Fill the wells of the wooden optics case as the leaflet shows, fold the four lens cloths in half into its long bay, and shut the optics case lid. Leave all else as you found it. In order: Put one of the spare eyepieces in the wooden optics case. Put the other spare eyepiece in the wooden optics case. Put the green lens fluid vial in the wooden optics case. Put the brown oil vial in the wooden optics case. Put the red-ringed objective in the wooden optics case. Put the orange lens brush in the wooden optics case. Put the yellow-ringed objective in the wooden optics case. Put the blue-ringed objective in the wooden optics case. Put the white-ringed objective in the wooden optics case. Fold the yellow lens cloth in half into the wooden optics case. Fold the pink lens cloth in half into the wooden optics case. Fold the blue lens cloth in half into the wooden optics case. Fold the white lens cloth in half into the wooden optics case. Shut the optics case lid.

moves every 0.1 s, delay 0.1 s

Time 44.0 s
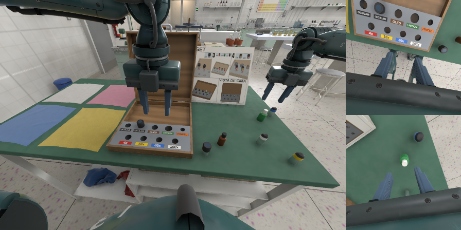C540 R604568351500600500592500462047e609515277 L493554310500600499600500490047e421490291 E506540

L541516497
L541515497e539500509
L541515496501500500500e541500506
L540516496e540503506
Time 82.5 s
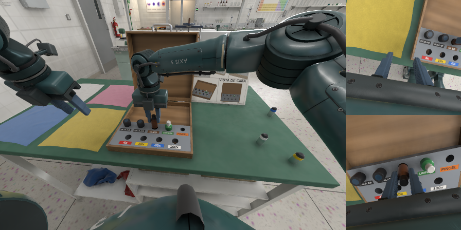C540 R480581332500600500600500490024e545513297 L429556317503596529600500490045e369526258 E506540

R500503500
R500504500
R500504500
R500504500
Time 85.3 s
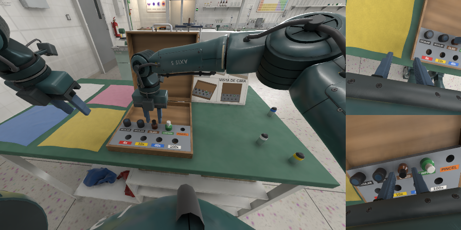C540 R481576332500600500600500490036e546511296 L429556317503596529600500490045e369526258 E506540

R522468488504500499500
R531476484506500499500
R534481482506500499500
R536485482507500500500
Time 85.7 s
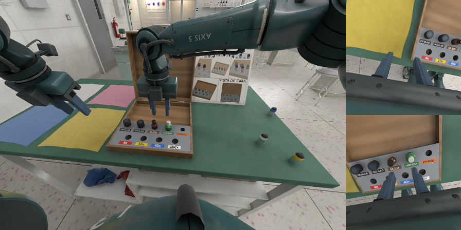C540 R492565326501600508600500491036e559500291 L429557317503596529600499490045e369526258 E506540

R538488483507500500500e539480480
R540491484507500499500
R541493486507500499500
R540494487507500499500
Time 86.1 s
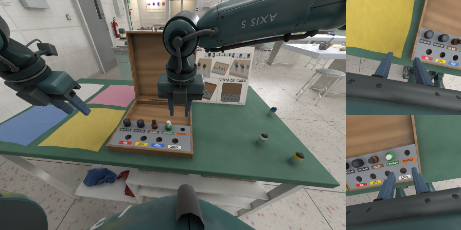C540 R508561319501598519600501491036e576493282 L429556317503596529600499490045e369526258 E506540

R541494487507500499500
R541494487508500498500e537494473
R541494488508500499500e537496471
R541495489507500499500e537501470
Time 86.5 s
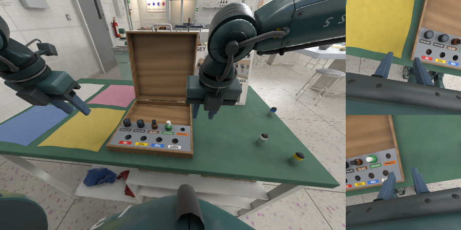C540 R525558314502595531600500491036e593491271 L429557317503596529600499490045e369526258 E506540

R543496489507501499500
R543497490507501499500
R542496491508500499500
R543497491508500498500
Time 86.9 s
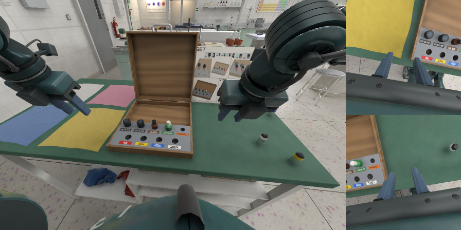C540 R543557309503591541600501491036e610496258 L429556317503596529600499490045e369526258 E506540

R542497492507500498500e535523464
R537498493506500499500e529524467
R531499495505500499500
R523500496504500499500
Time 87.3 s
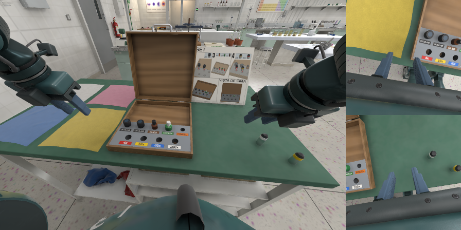C540 R559556306504587550600500491036e623507244 L429557317503596529600499490045e369526258 E506540

R516499498503501499500
R508499499
R503500500500500500500
hold
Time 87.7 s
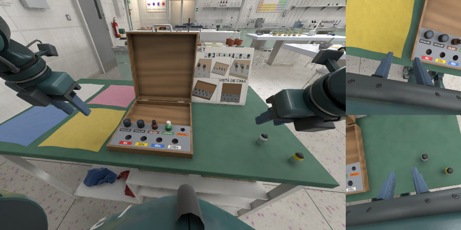C540 R563556306505585552600500490036e626511240 L429557317503596529600499490045e369526258 E506540

hold
hold
B500499500
B499496500
B499492500
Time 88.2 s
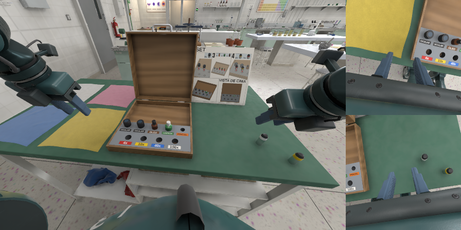C540 R563556306505585552600500491036e626511240 L429557317503596529600499490045e369526258 E506540

R500500499 B498489500
B498487501
B497484501
R500500500 B497481501
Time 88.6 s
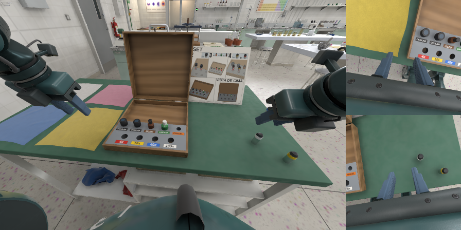C540 R563556306505585552600500490036e626511240 L429557317503596529600499490045e369526258 E506540

B496478500
B496475500
B495473501
B495471501
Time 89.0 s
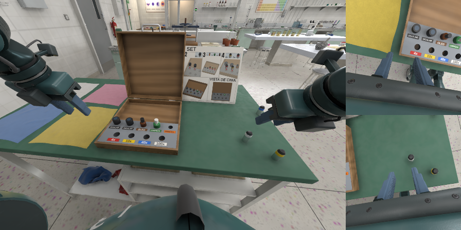C540 R563556306505585552600500491036e626511240 L429557317503596529600499490045e369526258 E506540

B494469501
B494467501
B494465501
B494464501
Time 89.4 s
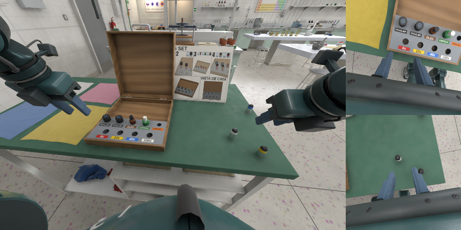C540 R563556306505585552600500491036e626511241 L429557317503596529600500490045e369526258 E506540

B494462501
B493462501
B493460501
B493459501
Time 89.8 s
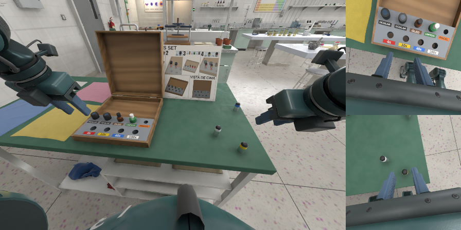C540 R563556306505585552600500491036e626511240 L429557317503596529600499490045e369526258 E506540

B493458502
B493459502
B493459501
B493459501
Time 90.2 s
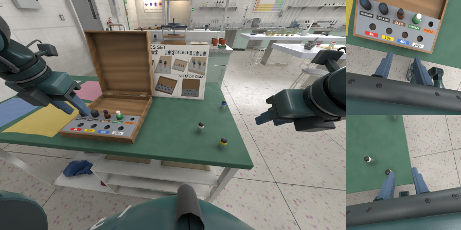C540 R563556306505585552600500491036e626511240 L429557317503596529600499490045e369526258 E506540

B493460501
B493460501
B493461501
B493462501
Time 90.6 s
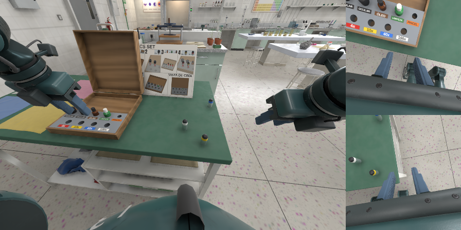C540 R563556306505585552600500491036e626511240 L429557317503596529600500490045e369526258 E506540

B493463501
B494464501
B495466501
B495469501
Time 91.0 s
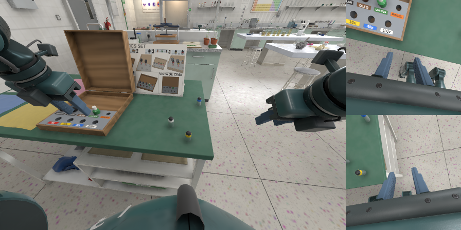C540 R563556306505585552600500491036e626511241 L429557317503596529600500490045e369526258 E506540

B495471501
B495473501
B496476501
B496478501
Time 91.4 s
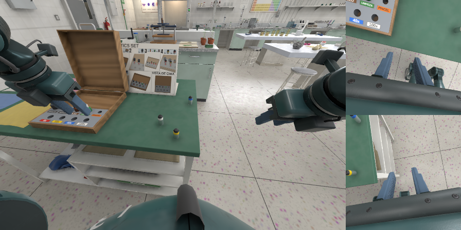C540 R563556306505585552600500491036e626511241 L429557317503596529600500490045e369526258 E506540

B496481501
B497483500
B498486500
B498489500
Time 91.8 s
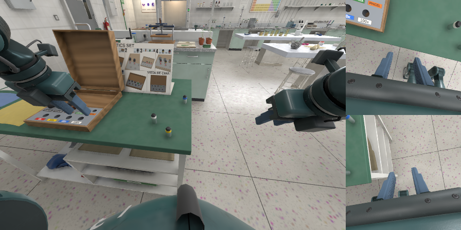C540 R563556306505585552600500491036e626511241 L429557317503596529600500490045e369526258 E506540

B499493500
B499496500
hold
B500499501
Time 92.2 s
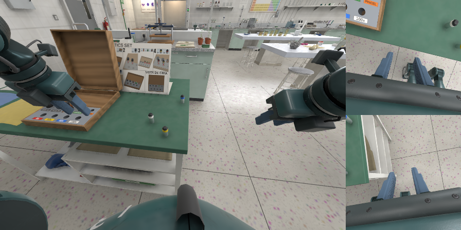C540 R563556306505585552600500491036e626511240 L429557317503596529600500490045e369526258 E506540

B500498502
B500496503
B500495504
B500493505
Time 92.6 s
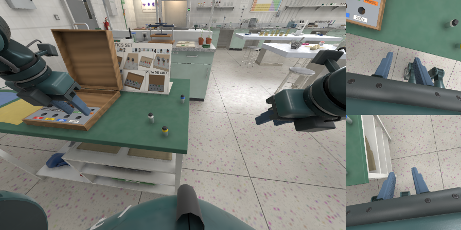C540 R563556306505585552600500491036e626511240 L429557317503596529600500490045e369526258 E506540

B500492506
B500491507
B500490509
B500488510
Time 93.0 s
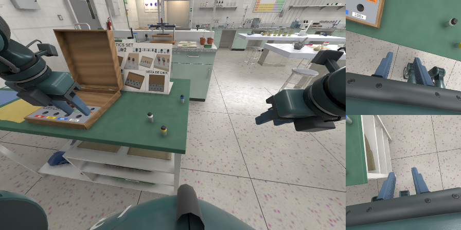C540 R563556306505585552600500491036e626511240 L429557317503596529600499490045e369526258 E506540

B500486511
B500485512
B500484513
B501483514
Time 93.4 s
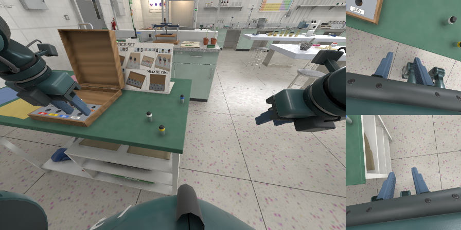C540 R563556306505585552600500491036e626511240 L429557317503596529600499490045e369526258 E506540

B501482515
B500480516
B500479516
B500477518
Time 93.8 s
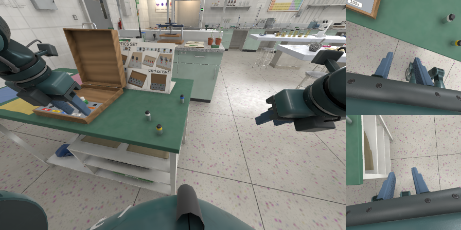C540 R563556306505585552600500491036e626511241 L429557317503596529600499490045e369526258 E506540

B501477519
B500475520
B500474520
B500473522
